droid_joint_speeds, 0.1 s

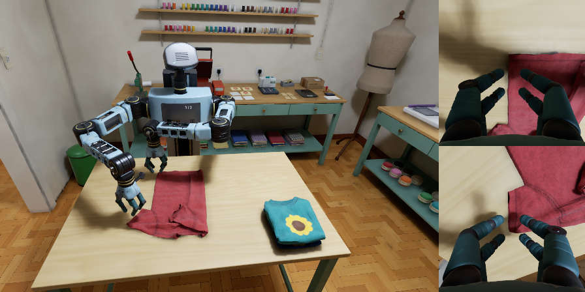R joints 83 42 -83 86 84 -91 -13, 534 -208 66, 0 0 -100, 55 83 0, 24, tips 19 -20 131, 19 20 131, -19 20 131, -19 -20 131. L joints 90 -9 -93 99 89 -87 18, 274 -133 66, 0 0 -100, 0 100 0, 24, tips 19 20 131, 19 -20 132, -19 -20 131, -19 20 131. Torso joints 618. Base. Camera 1242 20 788, -84 14 -53, 14 99 4

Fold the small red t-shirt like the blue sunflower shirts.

[-0.07, -0.03, -0.03, -0.02, -0.05, 0.08, -0.03, 0.79, 0.000, 0.000, 0.000, 0.000, 0.000, 0.000, 0.000, 0.000, 0.000, 0.000, 0.000, 0.000, -0.06, 0.02, -0.09, 0.05, -0.08, 0.07, 0.04, 0.79, 0.000, 0.000, 0.000, 0.000, 0.000, 0.000, 0.000, 0.000, 0.000, 0.000, 0.000, 0.000, 0.000, 0.000, 0.000, 0.00]
